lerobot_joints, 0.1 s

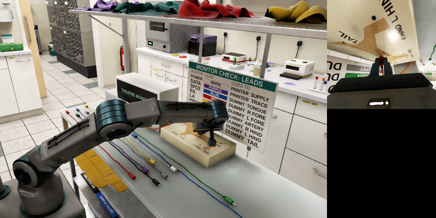R joints 56 51 48 63 9 70 95, 675 -206 935, 36 60 -71, -86 51 -1, 12. Torso joints 355. Base. Camera -20 -827 1437, 56 72 -40, 79 -61 1
{"j1.pos": 55.5, "j2.pos": 50.7, "j3.pos": 48.1, "j4.pos": 63.4, "j5.pos": 9.5, "j6.pos": 70.1, "j7.pos": 95.1, "grip.pos": 11, "t1.pos": 354.6, "forward.pos": 0.0, "left.pos": 0.0, "turn_left.pos": 0.0}

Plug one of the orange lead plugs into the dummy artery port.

{"j1.pos": 55.3, "j2.pos": 51.3, "j3.pos": 47.7, "j4.pos": 64.0, "j5.pos": 9.2, "j6.pos": 69.2, "j7.pos": 94.7, "grip.pos": 0, "t1.pos": 354.2, "forward.pos": 0.0, "left.pos": 0.0, "turn_left.pos": 0.0}
